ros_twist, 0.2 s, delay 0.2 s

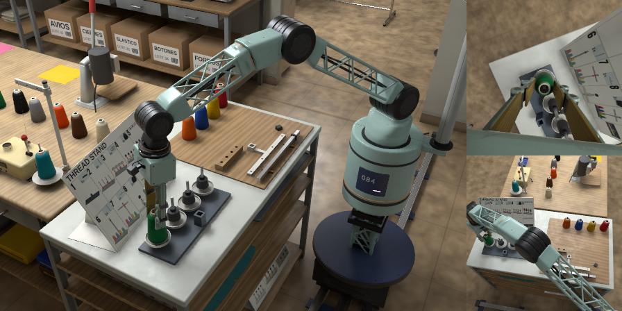R 935 -492 135, 8 -4 -100, -48 -88 0, 52. Camera 1784 256 1155, -71 -40 -58, -48 88 0

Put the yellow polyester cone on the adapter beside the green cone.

twist: {linear: {x: 0.000, y: 0.000, z: 0.000}, angular: {x: 0.00, y: 0.00, z: 0.00}}
gripper: {position: 0.072}
